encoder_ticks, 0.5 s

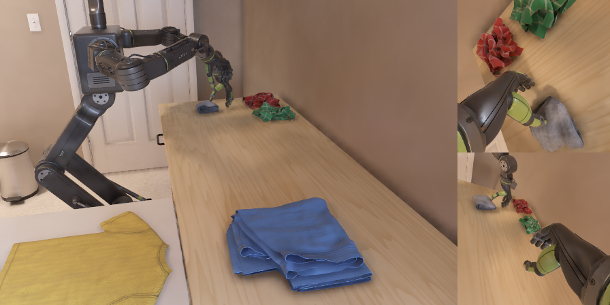R joints 84 71 -72 112 97 -55 -6, 476 -232 1031, 12 13 -98, 69 71 18, 43, tips 15 18 124, 21 76 125, 4 76 125, -12 76 122, -28 78 109. L joints 88 31 -106 77 81 -64 52, 549 163 826, -40 0 -92, -92 -3 40, 78, tips 15 0 124, 21 -93 126, 4 -93 126, -13 -94 122, -28 -95 107. Torso joints 394. Base. Camera 227 -1776 1423, 17 90 -41, 98 -19 -2
3001,2858,1227,3325,3153,1424,1981,43,15,18,124,21,76,125,4,76,125,-12,76,122,-28,78,109,3048,2399,837,2929,2966,1319,2640,78,15,0,124,21,-93,126,4,-93,126,-13,-94,122,-28,-95,107,394,0,0,2048

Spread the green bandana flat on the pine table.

3003,2858,1228,3325,3155,1422,1982,43,15,18,124,21,76,125,4,76,125,-12,76,122,-28,78,109,3064,2400,812,2939,2960,1342,2658,78,15,-1,125,21,-93,126,4,-93,126,-13,-94,122,-28,-95,107,392,0,0,2048
